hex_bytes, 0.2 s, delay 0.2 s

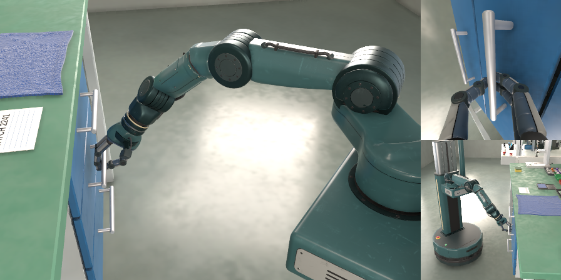R -253 679 828, -61 79 -11, -77 -62 -15, 0, tips 0 -7 122, 10 6 123, -10 6 123. Camera 751, 0 59 81, 100 0 0

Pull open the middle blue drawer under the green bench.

8037E27EC800800800FFF8008AA79C80077C7B580077C7B5
